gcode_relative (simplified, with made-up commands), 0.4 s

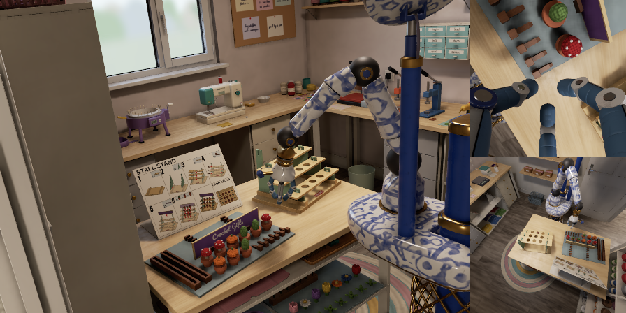R 359 314 965, 23 3 -97, 67 -73 13, 25, tips 0 -20 147, 18 10 147, -18 10 147. Base. Camera -791 1232 1661, 79 -51 -33, -57 -82 -10

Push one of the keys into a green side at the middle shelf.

G91 G1 X0.0 Y0.0 Z0.0 A0.0 B0.0 C0.0 S25.1
M100 (base) -0.2 -24.4 0.0
